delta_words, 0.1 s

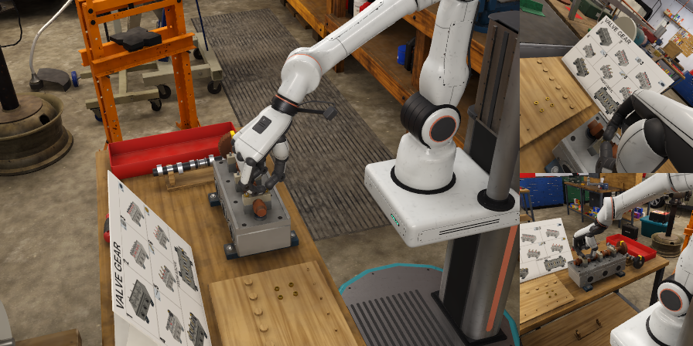R -31 804 1113, 0 100 1, -82 1 -57, 0, tips 24 54 155, 27 79 157, 9 64 89, -15 61 80, -31 59 72. Base. Camera 958, -3 56 83, 100 5 0

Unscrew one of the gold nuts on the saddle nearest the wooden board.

R near 1 ccw 10t502510495i501491495m500500501r500500500l501500500
